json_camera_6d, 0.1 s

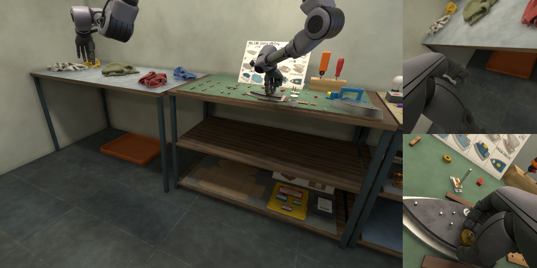R 362 -226 1193, 0 90 43, 66 -32 68, 30, tips 15 24 124, 23 70 125, 5 69 125, -11 40 66, -27 38 59. L -546 -366 1118, -1 90 43, 47 38 -80, 96, tips 15 12 123, 26 -105 124, 5 -106 125, -16 -106 122, -40 -102 103. Base. Camera 1141, 1 -90 -43
{"right": {"position": [0.362, -0.226, 1.193], "rotation": [-0.753, -0.283, 0.594, 0.658, -0.321, 0.681], "gripper": 0.030, "thumb": [0.015, 0.024, 0.124], "index": [0.023, 0.070, 0.125], "middle": [0.005, 0.069, 0.125], "ring": [-0.011, 0.040, 0.066], "little": [-0.027, 0.038, 0.059]}, "left": {"position": [-0.546, -0.366, 1.118], "rotation": [0.883, -0.197, 0.426, 0.469, 0.383, -0.796], "gripper": 0.096, "thumb": [0.015, 0.012, 0.123], "index": [0.026, -0.105, 0.124], "middle": [0.005, -0.106, 0.125], "ring": [-0.016, -0.106, 0.122], "little": [-0.040, -0.102, 0.103]}, "base": [0.000, 0.000, 0.000]}

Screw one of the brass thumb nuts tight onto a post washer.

{"right": {"position": [0.363, -0.226, 1.191], "rotation": [-0.972, -0.107, 0.210, 0.236, -0.423, 0.875], "gripper": 0.030, "thumb": [0.015, 0.024, 0.124], "index": [0.022, 0.070, 0.125], "middle": [0.005, 0.069, 0.125], "ring": [-0.011, 0.040, 0.066], "little": [-0.027, 0.038, 0.059]}, "left": {"position": [-0.546, -0.366, 1.119], "rotation": [0.883, -0.197, 0.426, 0.469, 0.384, -0.795], "gripper": 0.096, "thumb": [0.015, 0.012, 0.123], "index": [0.026, -0.105, 0.124], "middle": [0.005, -0.106, 0.125], "ring": [-0.016, -0.106, 0.122], "little": [-0.040, -0.102, 0.103]}, "base": [0.000, 0.000, 0.000]}
